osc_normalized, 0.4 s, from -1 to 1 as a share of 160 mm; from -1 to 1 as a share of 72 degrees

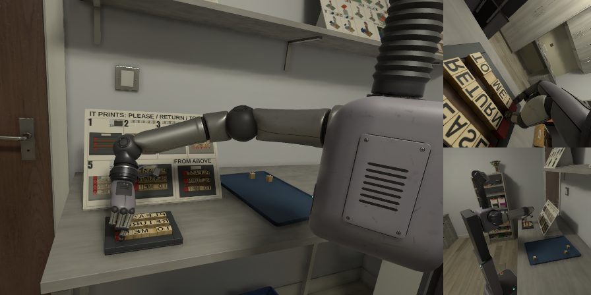R 511 65 29, 8 16 -98, -79 61 4, 7, tips 12 25 104, 13 53 105, 6 38 52, -8 36 47. Base. Camera 74 439 379, 46 -86 -23, -86 -49 10

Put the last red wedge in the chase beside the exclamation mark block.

[0.000, 0.000, 0.000, 0.000, 0.000, 0.000, 0.68, -0.010, -0.081, 0.014, -0.010, 0.078, 0.015, 0.000, 0.000, 0.000, 0.000, 0.000, 0.000, 0.000, 0.000, 0.000]
